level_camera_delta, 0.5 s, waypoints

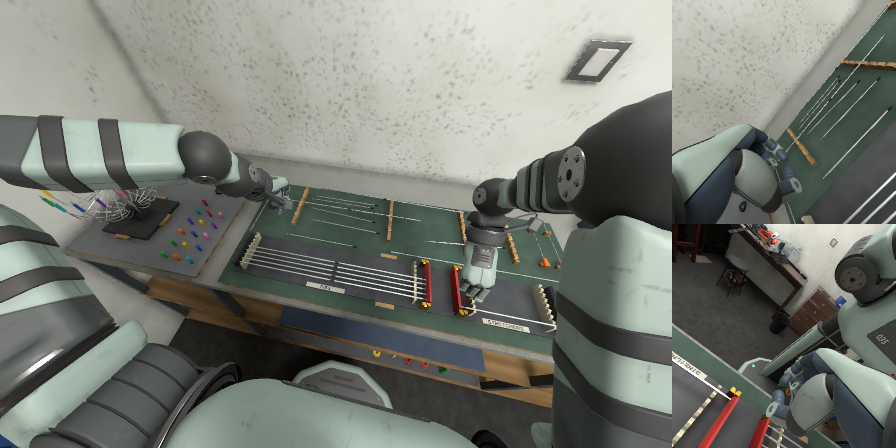R 295 469 191, 13 99 -3, -33 2 -94, 3, tips 14 28 91, 15 50 92, 5 37 62, -9 34 55. L -135 422 384, 0 100 0, -22 0 -98, 2, tips 14 -29 91, 15 -51 92, 5 -37 62, -8 -34 55. Base. Head 12 52. Camera 626, 0 79 62, 100 0 0

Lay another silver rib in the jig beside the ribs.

R498500500500500500501t500499500i500500500m500500500r500500500 L498500500500500500501t500500500i500500500m500500500r500500500 B501626501
